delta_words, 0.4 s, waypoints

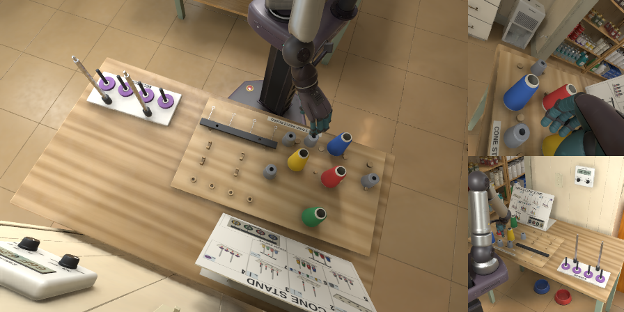R 253 728 386, 0 100 1, 66 1 -75, 51, tips 15 14 124, 21 80 125, 4 80 125, -12 80 122, -27 83 110. Base. Camera 871, 2 94 34, 100 -2 0

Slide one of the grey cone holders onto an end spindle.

R right 136 down 7 near 106 tipaway 0 open 1t500500500i500501500m500500500r500500500l500500500 B500500500
